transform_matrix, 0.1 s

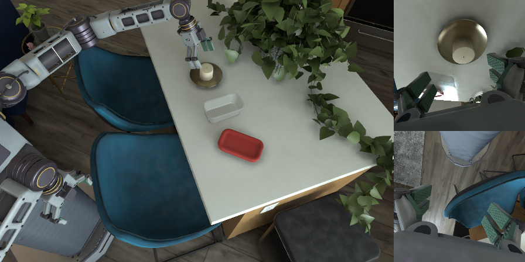R 426 53 1068, 0 0 -100, 0 100 0, 112. L 548 767 1031, 46 -9 -89, 5 100 -7, 112. Camera 847 -9 1876, -19 46 -87, 92 40 1
right matrix: -1.000 0.001 -0.002 0.426 0.001 1.000 -0.002 0.053 0.002 -0.002 -1.000 1.068; gripper: 0.112
left matrix: -0.889 0.047 0.456 0.548 0.009 0.996 -0.085 0.767 -0.458 -0.072 -0.886 1.031; gripper: 0.112

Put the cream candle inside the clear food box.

right matrix: -1.000 0.001 -0.001 0.426 0.001 1.000 -0.001 0.053 0.001 -0.001 -1.000 1.068
left matrix: -0.925 0.062 0.374 0.552 0.040 0.997 -0.066 0.772 -0.377 -0.046 -0.925 1.014
